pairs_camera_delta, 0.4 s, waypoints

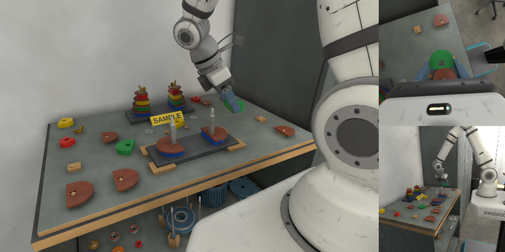R 116 -64 636, 49 71 50, 24 45 -86, 59. Base. Camera 372, -1 -89 -46

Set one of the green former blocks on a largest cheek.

position x=-56 y=-8 z=-25 rotation rx=-0.7 ry=-10.6 rz=-5.5 grip=-10
